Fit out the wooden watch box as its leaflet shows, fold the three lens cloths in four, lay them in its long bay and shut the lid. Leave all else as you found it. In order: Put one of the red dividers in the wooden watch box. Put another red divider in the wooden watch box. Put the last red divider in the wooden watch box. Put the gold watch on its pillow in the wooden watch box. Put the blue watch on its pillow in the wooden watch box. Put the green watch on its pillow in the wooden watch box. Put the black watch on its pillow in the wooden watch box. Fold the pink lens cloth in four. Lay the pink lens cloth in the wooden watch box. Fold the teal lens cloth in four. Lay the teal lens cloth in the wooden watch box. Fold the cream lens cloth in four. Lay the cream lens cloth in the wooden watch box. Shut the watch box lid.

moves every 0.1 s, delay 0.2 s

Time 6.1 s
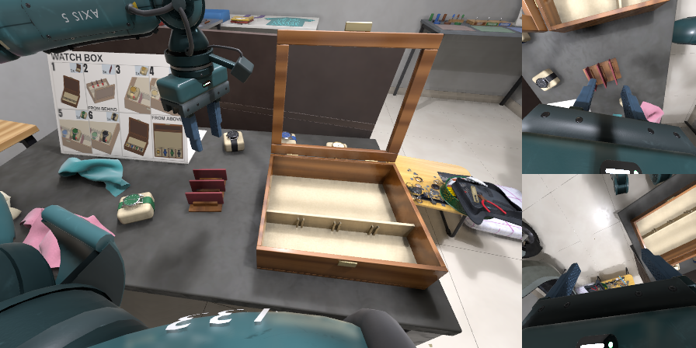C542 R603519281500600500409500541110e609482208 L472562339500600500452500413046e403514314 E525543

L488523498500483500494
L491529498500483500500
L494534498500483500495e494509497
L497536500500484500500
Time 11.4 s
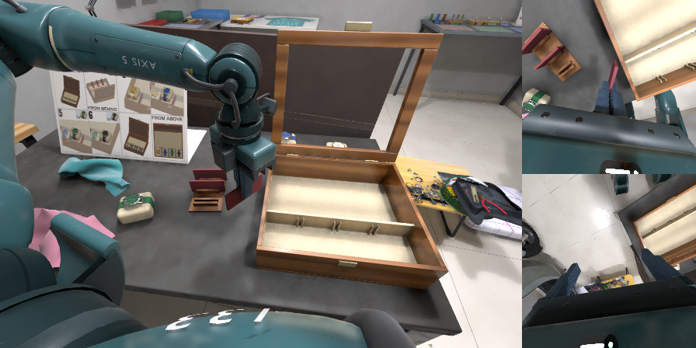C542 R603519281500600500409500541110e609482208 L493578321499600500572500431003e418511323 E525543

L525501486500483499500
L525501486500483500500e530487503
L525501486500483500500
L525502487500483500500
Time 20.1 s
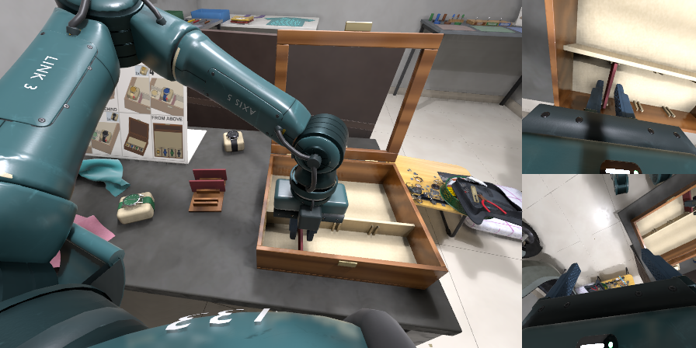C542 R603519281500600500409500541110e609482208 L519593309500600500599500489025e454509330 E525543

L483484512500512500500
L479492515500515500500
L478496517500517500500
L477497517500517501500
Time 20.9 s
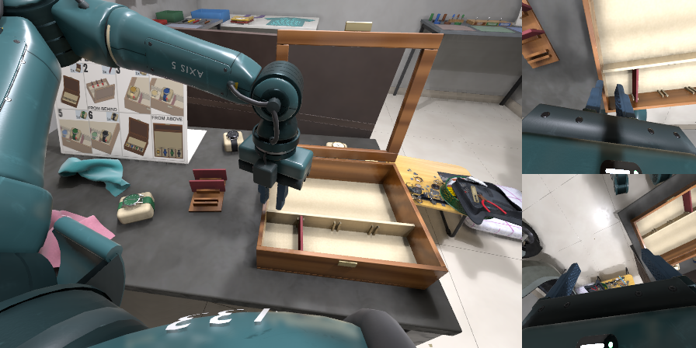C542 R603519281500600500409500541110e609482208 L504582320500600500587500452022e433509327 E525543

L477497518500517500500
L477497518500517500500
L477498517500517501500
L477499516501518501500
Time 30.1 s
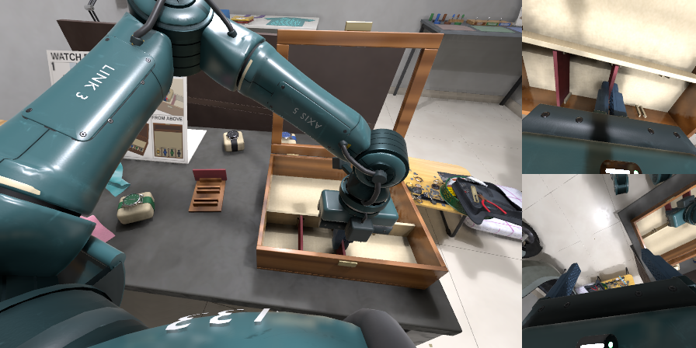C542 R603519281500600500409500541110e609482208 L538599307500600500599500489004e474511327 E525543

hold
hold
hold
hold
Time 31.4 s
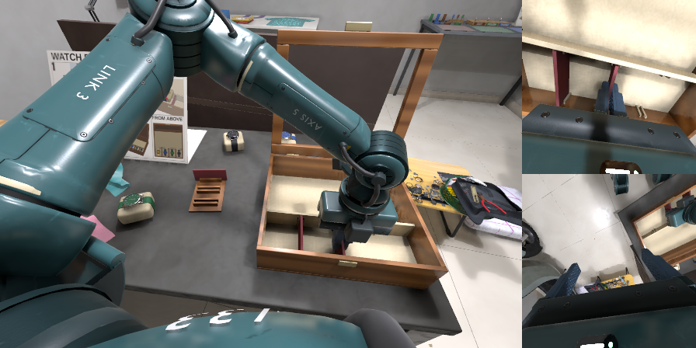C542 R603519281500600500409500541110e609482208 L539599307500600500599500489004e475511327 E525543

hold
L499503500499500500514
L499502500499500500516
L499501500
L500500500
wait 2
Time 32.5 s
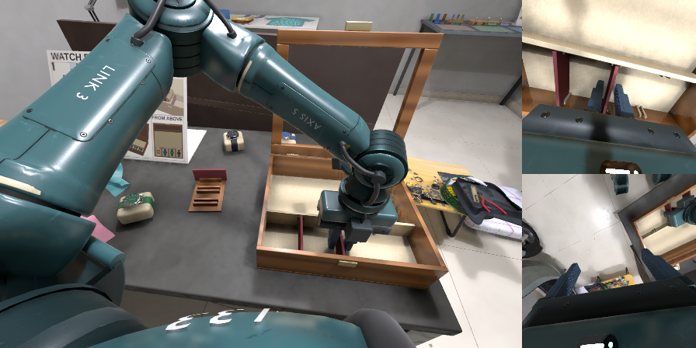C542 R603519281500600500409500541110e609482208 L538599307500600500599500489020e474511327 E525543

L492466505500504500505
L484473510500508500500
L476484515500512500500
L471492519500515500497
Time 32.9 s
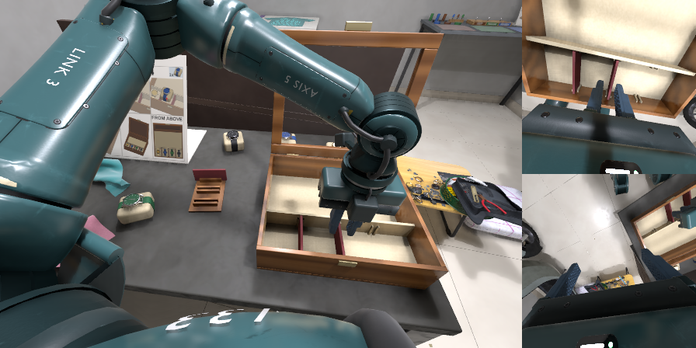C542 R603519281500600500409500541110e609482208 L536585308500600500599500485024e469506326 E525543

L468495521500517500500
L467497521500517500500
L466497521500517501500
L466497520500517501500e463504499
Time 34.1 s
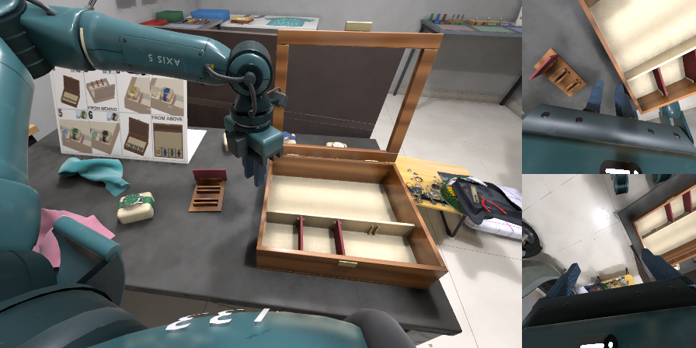C542 R603519281500600500409500541110e609482208 L494579334501600500563499422022e422512325 E525543

L473506524500517500500e480510492
L473506524500518500500e483507492
L473506524501518500500
L473506524501517500500
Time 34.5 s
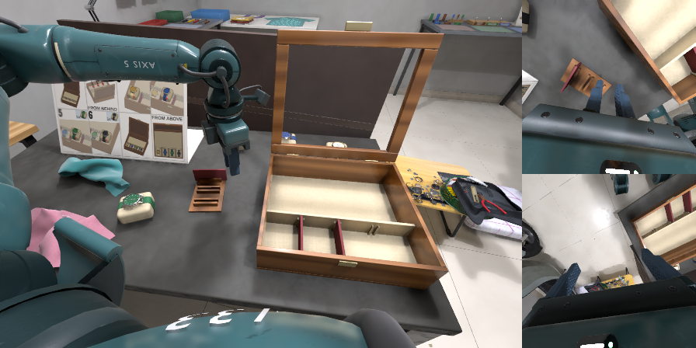C542 R603519281500600500409500541110e609482208 L482581344500600499541499409022e412518321 E525543

L474508524500517501500
L476508523500516501500
L478510520500514500500
L484515515501511500500
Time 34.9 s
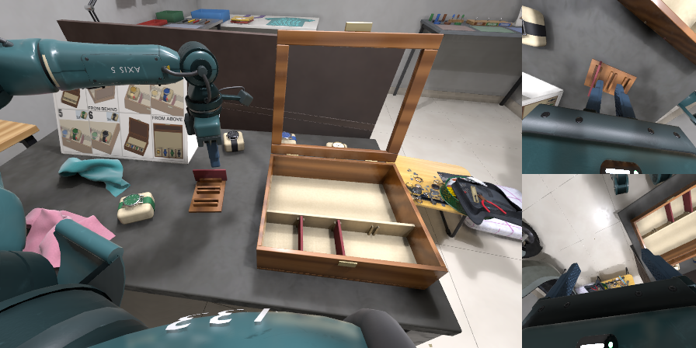C542 R603519281500600500409500541110e609482208 L470584354500600499517499401022e406522318 E525543

L490521509501507500500
L496524504
L499525501
L500522500
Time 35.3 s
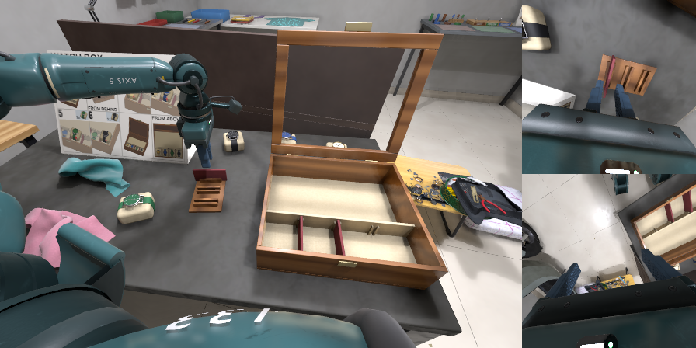C542 R603519281500600500409500541110e609482208 L464592359500600500503500400022e403525317 E525543

L500519500e504502503
L500515500
L501510500500500500500
hold
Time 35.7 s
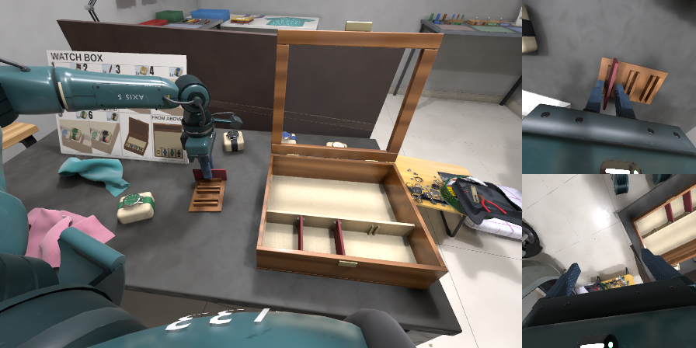C542 R603519281500600500409500541110e609481208 L464601359500600500503500400022e404527318 E525543

hold
hold
L500500500500500500478
hold
hold
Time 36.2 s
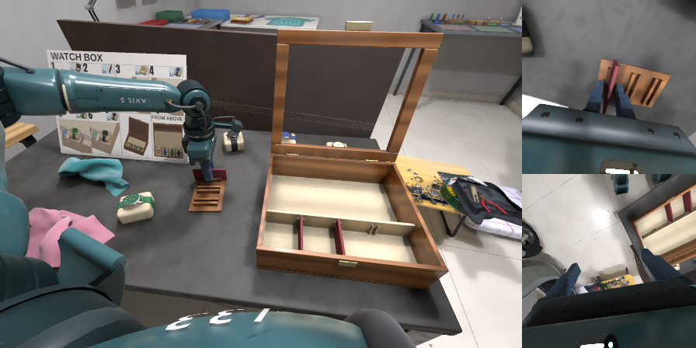C542 R603519281500600500409500541110e609482208 L464602359500600500503500400022e404528319 E525543

hold
hold
hold
hold
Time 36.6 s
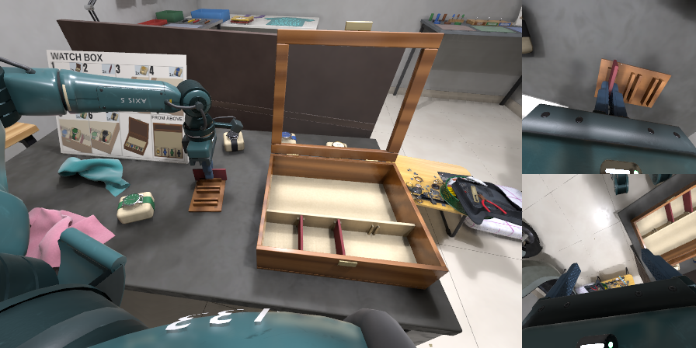C542 R603519281500600500409500541110e609482208 L464602359500600500503500400004e404528319 E525543

hold
L500489500
L500478500
L502468498500499500500
L505464496500497500500
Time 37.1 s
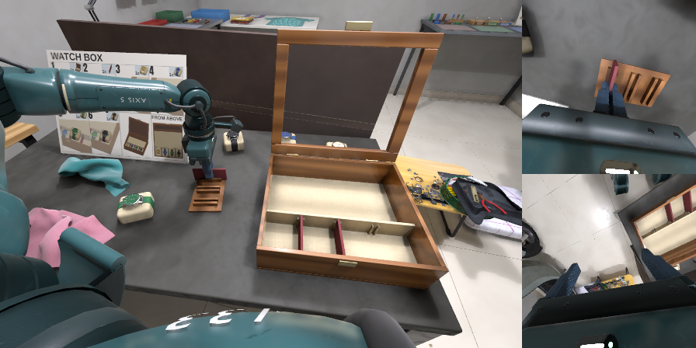C542 R603519281500600500409500541110e609482208 L464599359500600500503500400004e404527318 E525543

L513469491500493500500
L521478485499489500500
L528486480499486500500e514487507
L532491478500485500500e518486509
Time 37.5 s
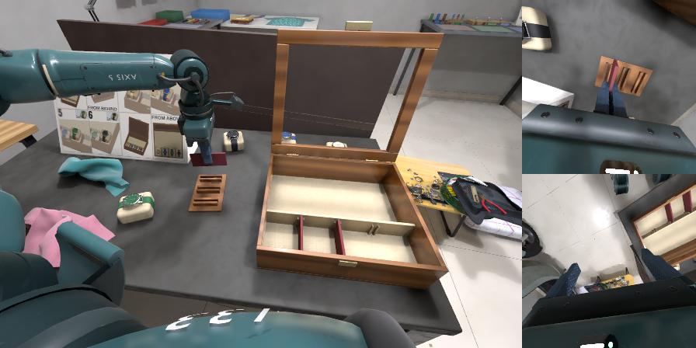C542 R603519281500600500409500541110e609482208 L467587357500600500508500400004e404524317 E525543

L533492476500484500500
L533493477500483500500
L533493477500483500500
L533493476499483500500
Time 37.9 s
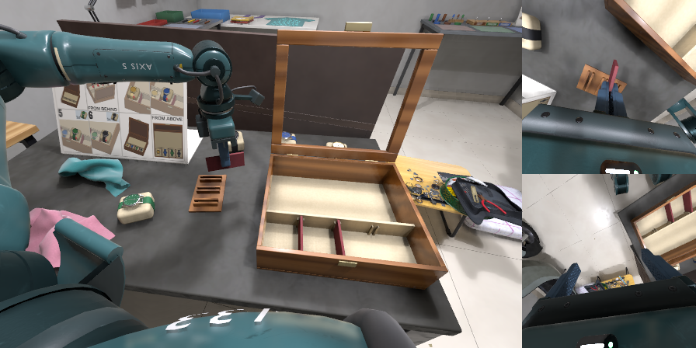C542 R603519281500600500409500541110e609482208 L480582348500600500530500404004e411519321 E525543

L533493477499484500500e527487508
L535494477500484499500e530485507
L537496477500483499500e534485506
L539497477500483500500
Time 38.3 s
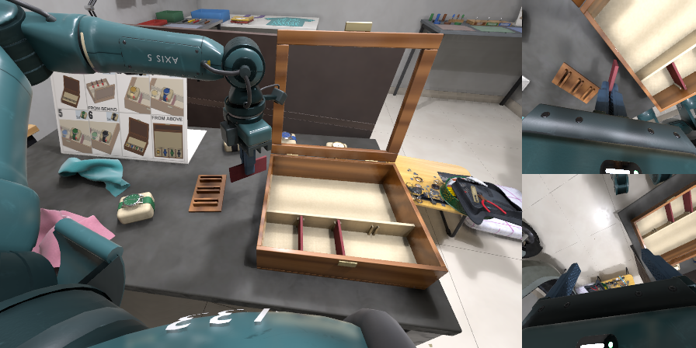C542 R603519281500600500409500541110e609482208 L494579339499600500552500415003e422514325 E525543

L540499477500484500500
L540501478500484500500
L540501478500483499500
L541500477500483499500
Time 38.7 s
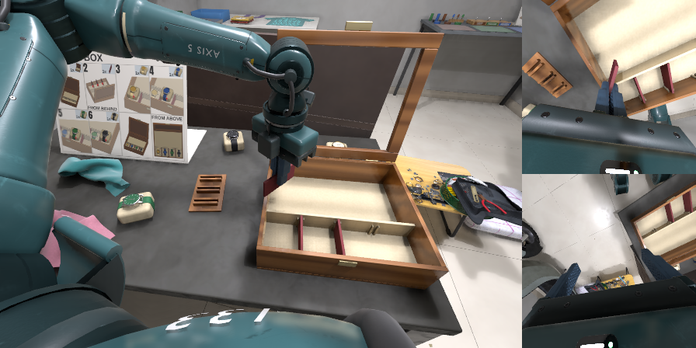C542 R603519281500600500409500541110e609482208 L511578329499600500571500430003e438508328 E525543

L541500477500484500500
L541501477500484500500
L541501478500484499500e543494490
L540501478500484499500
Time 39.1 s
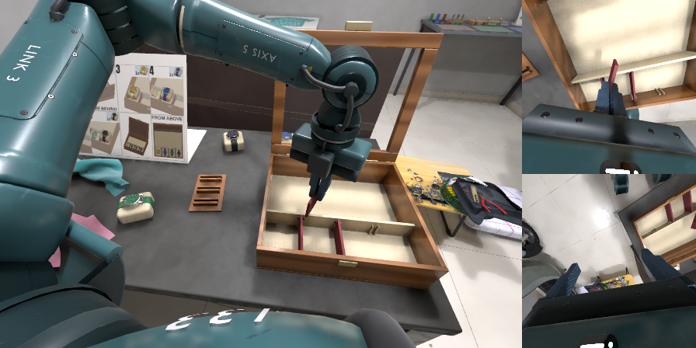C542 R603519281500600500409500541110e609482208 L529578320499600500586501449003e457505328 E525543

L539501479500484500500
L537503480499485500500
L531507484500487499500
L523510488500489499500
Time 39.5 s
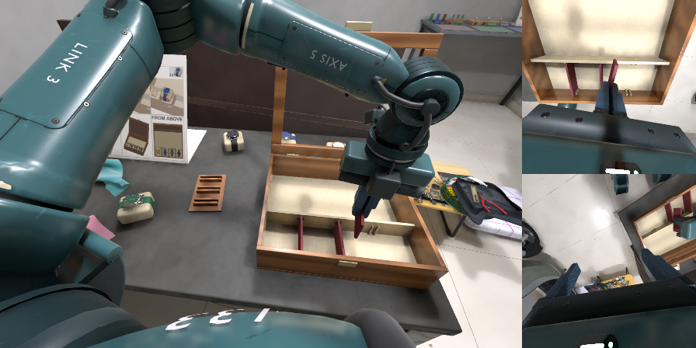C542 R603519281500600500409500541110e609482208 L546578311499600500596501472003e475504323 E525543

L514512494500492499500
L507514497500496500500
L503513498500498500500
L501511498
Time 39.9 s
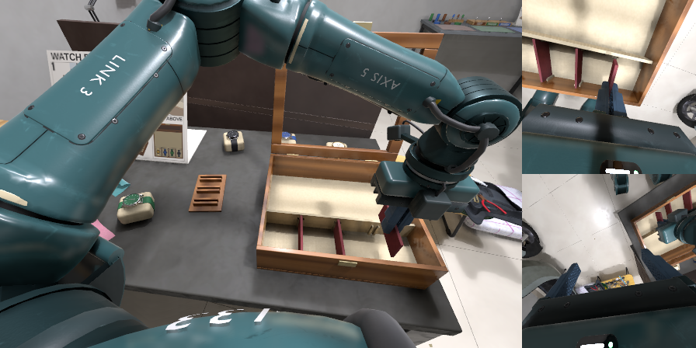C542 R603519281500600500409500541110e609482208 L557582305500600500599500488003e486506319 E525543

L500508499
L499506499
hold
L500502499
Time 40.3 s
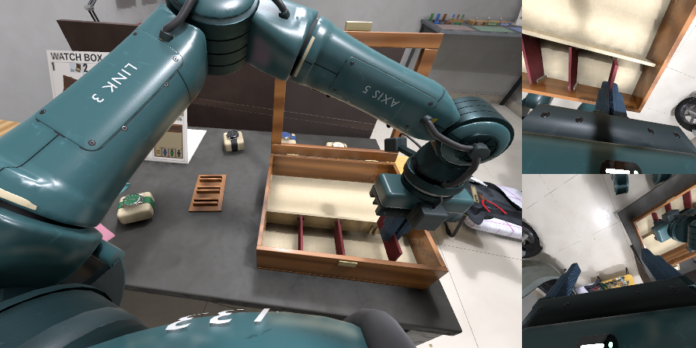C542 R603519281500600500409500541110e609482208 L557587305500600500599500490003e488508319 E525543

hold
hold
hold
L501500500
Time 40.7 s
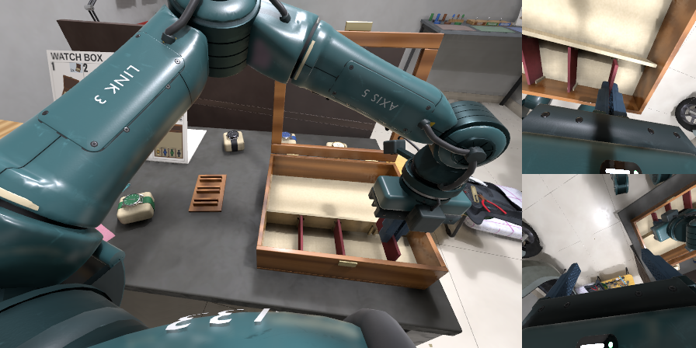C542 R603519281500600500409500541110e609482208 L557588305500600500599500490003e488508319 E525543

L501501500
L501503500
L501505500
L501506501
L500506501
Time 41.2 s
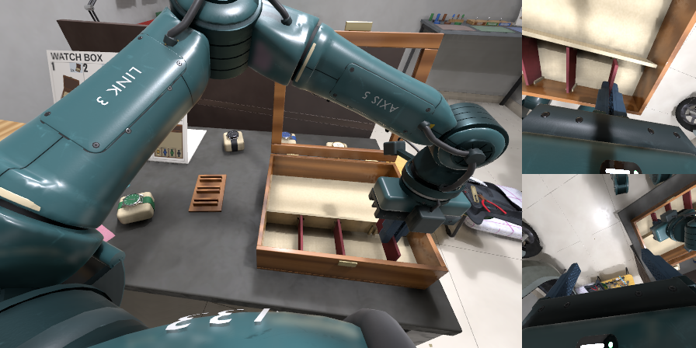C542 R603519281500600500409500541110e609482208 L558589305500600500599500490003e488509319 E525543

L500506500
L500505500
L500506500
L500507500
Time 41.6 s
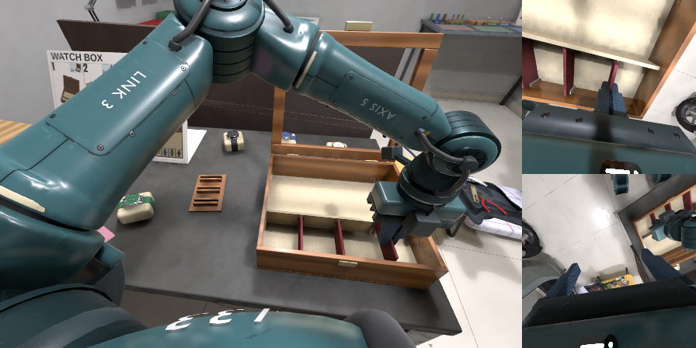C542 R603519281500600500409500541110e609482208 L558592305500600500599500489003e489511320 E525543

L500506500
L501505500
L501505500
L501505500
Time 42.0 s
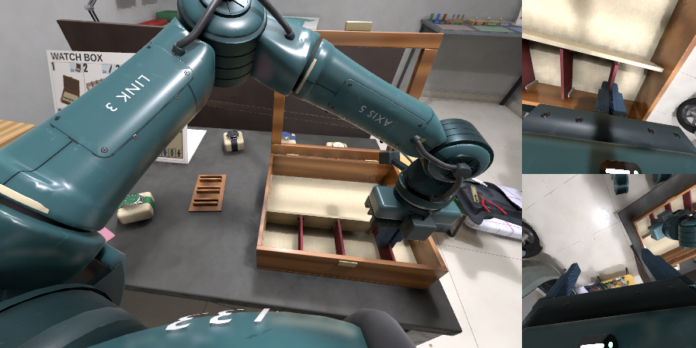C542 R603519281500600500409500541110e609482208 L558594305500600500599500490003e490511320 E525543

L500506500
L500506500
L500506500
L501506500
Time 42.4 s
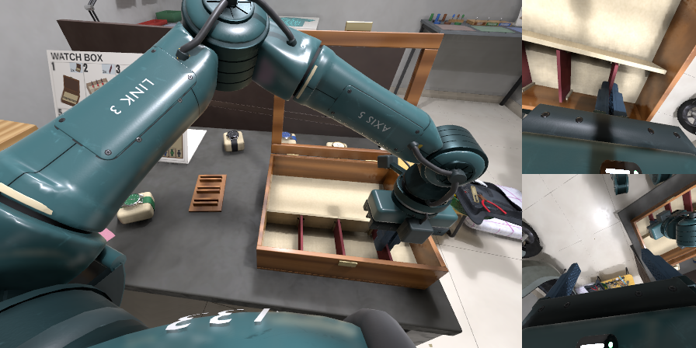C542 R603519281500600500409500541110e609482208 L558596305500600500599500489003e490513320 E525543

L501506500
L500500500
hold
hold
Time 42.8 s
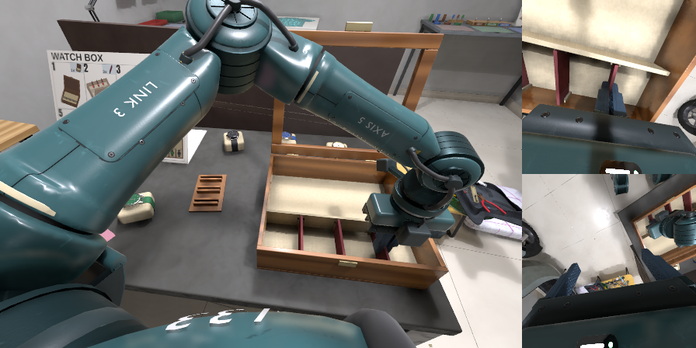C542 R603519281500600500409500541110e610482208 L558598305500600500599500489003e491514320 E525543

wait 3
L501501500
L501502500
L501503500
L500505500
L500506500
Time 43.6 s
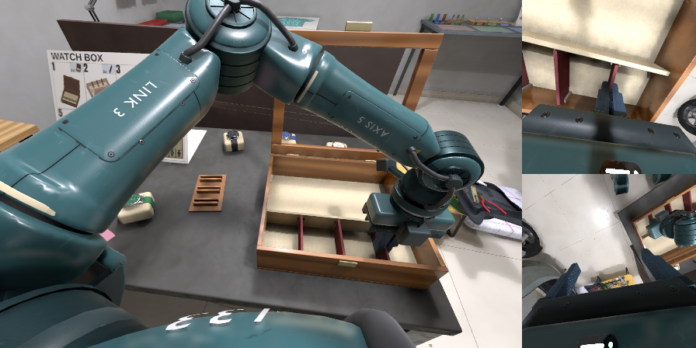C542 R603519281500600500409500541110e609482208 L558598305500600500599500489003e491514320 E525543

hold
L500507500
hold
hold
L500500500500500500500
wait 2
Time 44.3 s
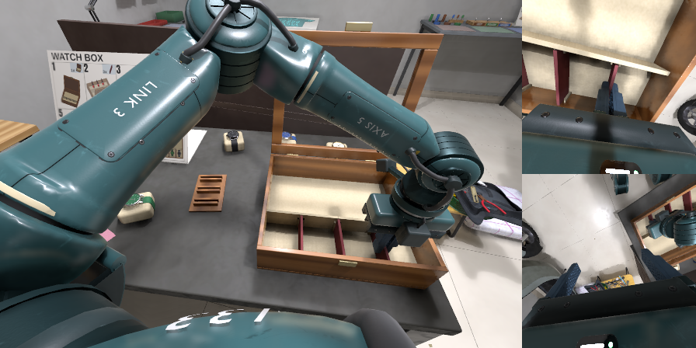C542 R603519281500600500409500541110e610482208 L558598305500600501599500489003e491514320 E525543

hold
L501502500500500500515
L501504500499500500506
L500506500
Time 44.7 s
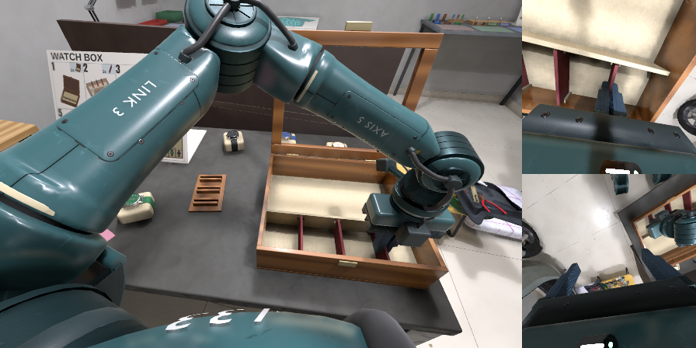C542 R603519281500600500409500541110e609482208 L558598305500600501599500489003e491513320 E525543

hold
L500501500500500500511
hold
hold
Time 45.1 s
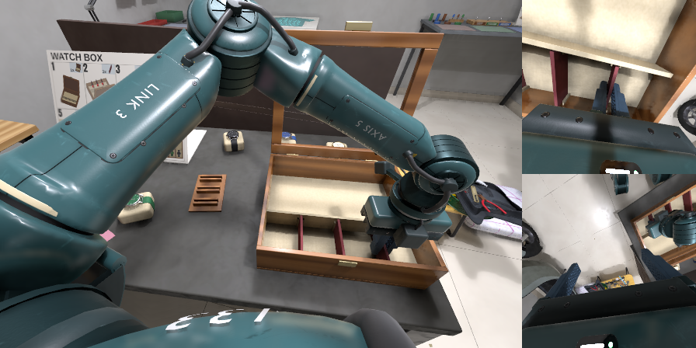C542 R603519281500600500409500541110e609482208 L558599305500600500599500489009e491514320 E525543

hold
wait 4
L500489500500500500504
L499478501
L497468501501501500500
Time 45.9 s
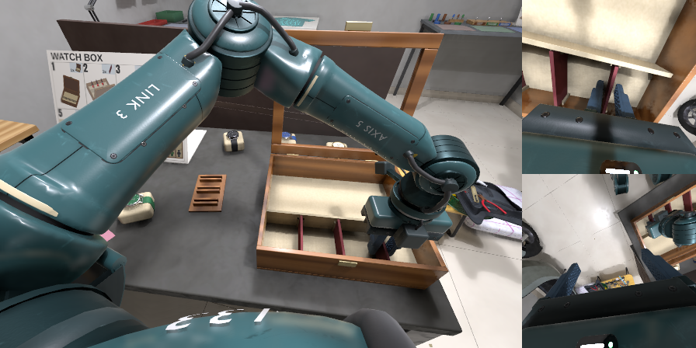C542 R603519281500600500409500541110e609482208 L558599305500600500599500489020e491515320 E525543

L494465501501502500503
L487467503500506500500
L479473505500509500503
L471479507500512500500
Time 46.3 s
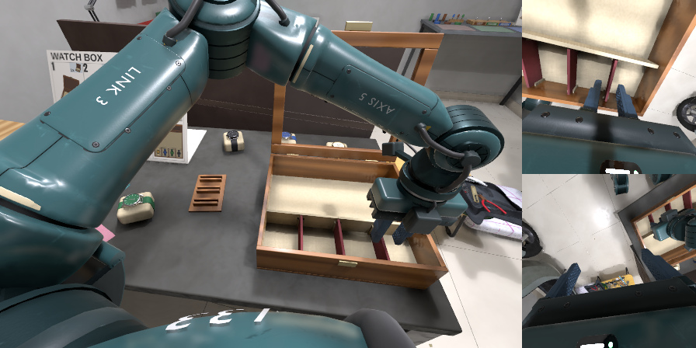C542 R603519281500600500409500541110e609482208 L556587305500600501599500488027e487508320 E525543

L466483507500514501503
L463485508500516501500
L463486509500516500503
L463486509500516500500
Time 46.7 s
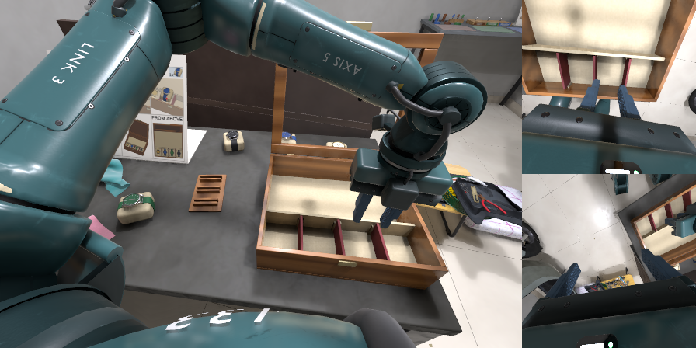C542 R603519281500600500409500541110e609482208 L545577308500600501596500472033e474503323 E525543

L462486509500516501503
L462486508500516501500
L463486508500516501503e458499501
L463487509500516501500e460500498
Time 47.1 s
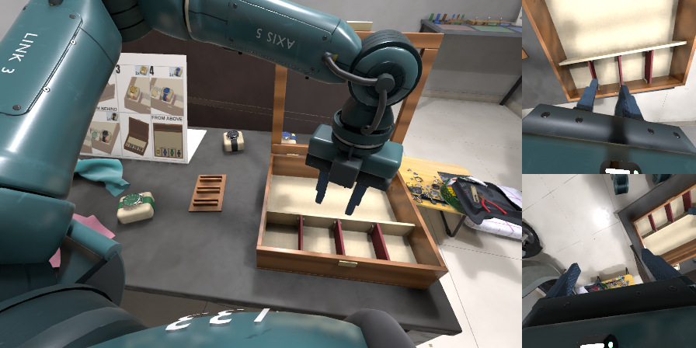C542 R603519281500600500409500541110e609482208 L529571311501600501586500449039e457501326 E525543

L463486509500516501504e459502497
L463486508499516500500e459506496
L463486509500516500503e459507494
L462487509500516501500e461508492
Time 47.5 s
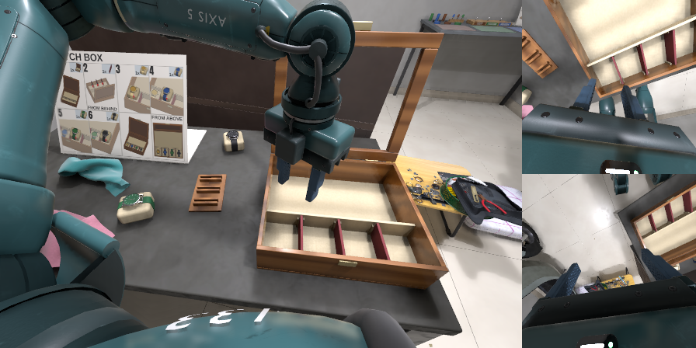C542 R603519281500600500409500541110e609482208 L513565314500600501572500430046e439501325 E525543

L462486509500516501503
L463486508500516501500
L463486508500516501500
L466488508500514501500
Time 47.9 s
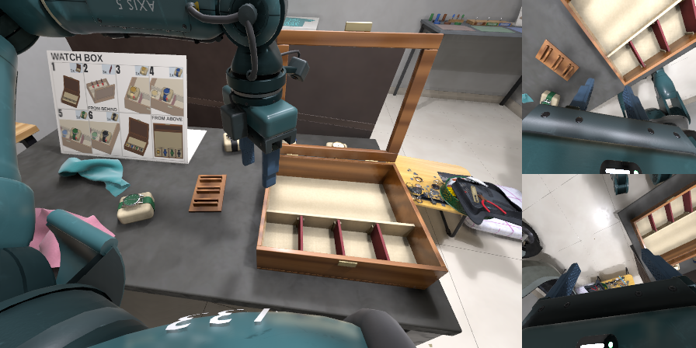C542 R603519281500600500409500541110e609482208 L497560318501600500553500415052e422505322 E525543

L470489508500512500504
L476491506500510501500
L483493504500508501500
L492497502
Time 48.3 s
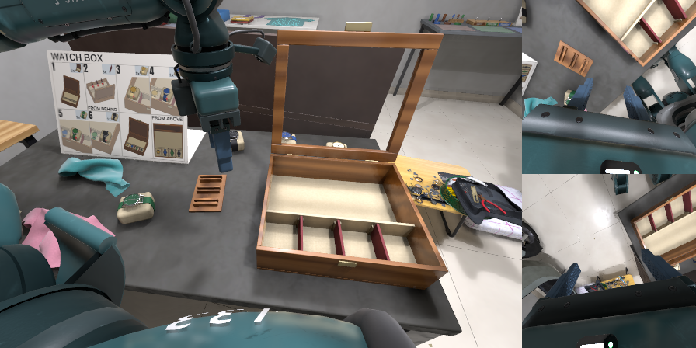C542 R603519281500600500409500541110e609482208 L482554321501600500534500406056e408511316 E525543

hold
hold
L500500500
R501500500500501500500
R502500498500503499500
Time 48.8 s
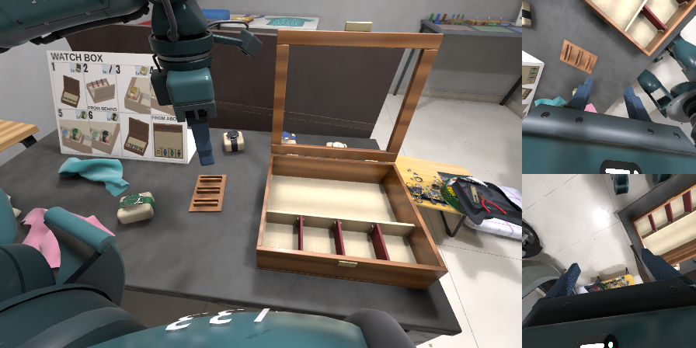C542 R603519281500600500409500541110e609482208 L477552322500600500527500404056e405513314 E525543

R504499496500506499500
R506499495500509499500
R509499493500512498500
R511499491501515497500
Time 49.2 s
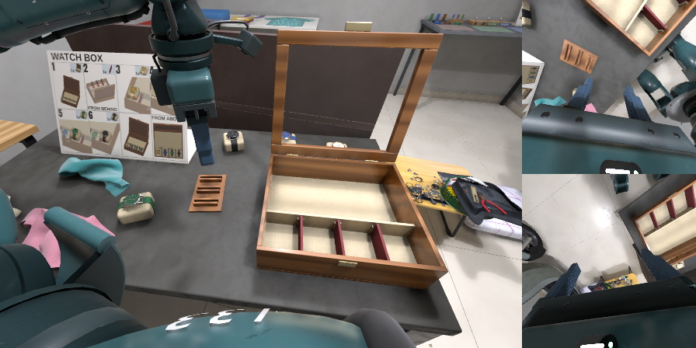C542 R604519280501600500412501548110e609482206 L477552322500600500527500404056e405513315 E525543

R512499488501518497500
R514499486501521497500e495498486
R516499484501524497500
R517498482501526496500
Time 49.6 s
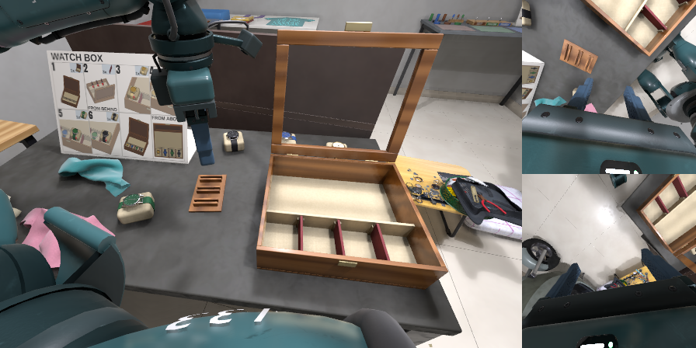C542 R609519276505600501425503566110e609482203 L477552322500600500527500404056e405513315 E525543

R519499480502529496500
R519500478503531497500
R520500475503533497500e494501478
R521501473503536497500e492501478
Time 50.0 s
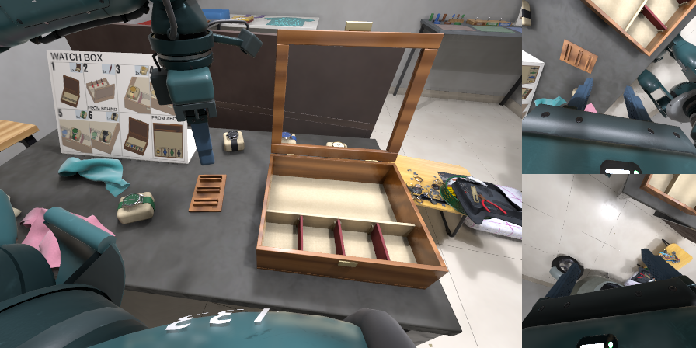C542 R617518268510599501458504591110e607481196 L477552322500600500527500404056e405513314 E525543

R520503471504538497500
R519505470504539497500
R519505468505540498500
R518507467505542499500
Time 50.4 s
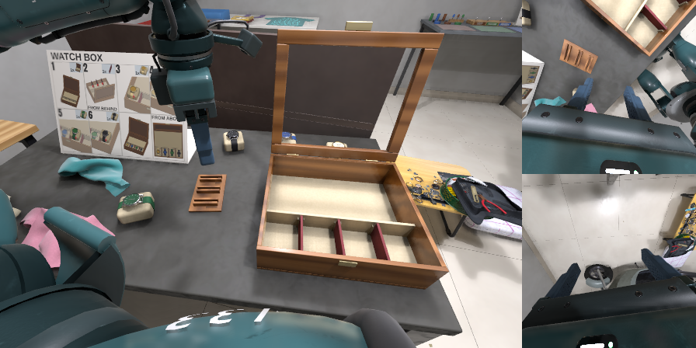C542 R626519256514599500512498599110e605483186 L477552322500600500527500404056e405513314 E525543

R517510466506543499500e495511475
R515513467505543499500e496514476
R514515468505543500500e496515477
R512517468506544501500e495516477
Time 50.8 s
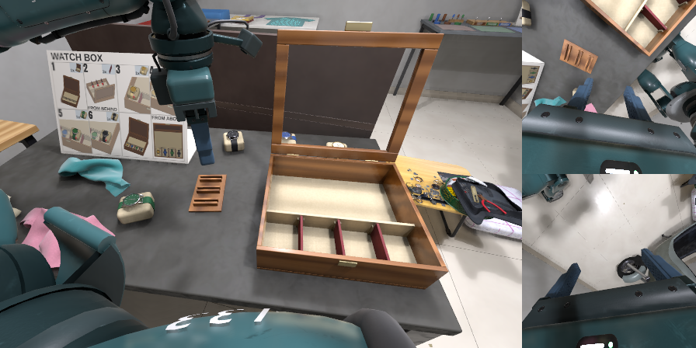C542 R633523242515599499567490573110e602487175 L477552322500600500527500404056e405513315 E525543

R510519469506543501500e496517477
R508521470505543502500e496518479
R506523473505542503500e497519481
R504525476504542503500e498521482
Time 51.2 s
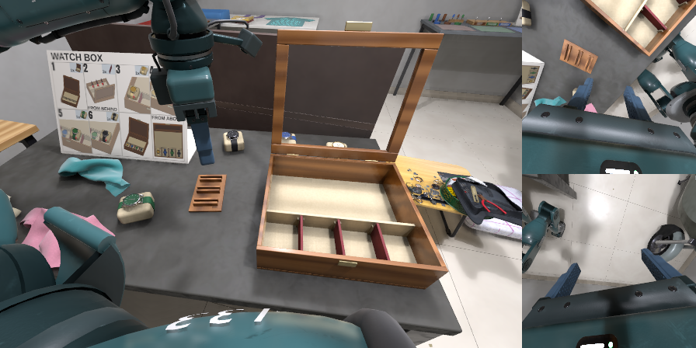C542 R639530228512599499598488517110e600494164 L477552322500600500527500404056e405513315 E525543

R502526478504541503500e499522484
R501527481503539504500e499523485
R500527484503538505500e499523487
R498528487502537505500e500523488
